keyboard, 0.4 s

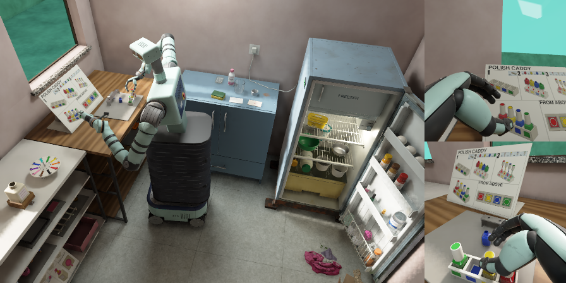R -560 1274 1952, -5 70 -71, -100 -1 6, 29, tips 12 18 104, 19 60 105, 6 61 105. L -744 1196 1548, -34 45 83, 86 50 9, 37, tips 13 -14 104, 18 -64 105, 4 -64 105. Base. Camera 2125, 2 67 74, 100 -3 0

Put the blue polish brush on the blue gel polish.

R> a30 r6 w2 i6 q13 j6
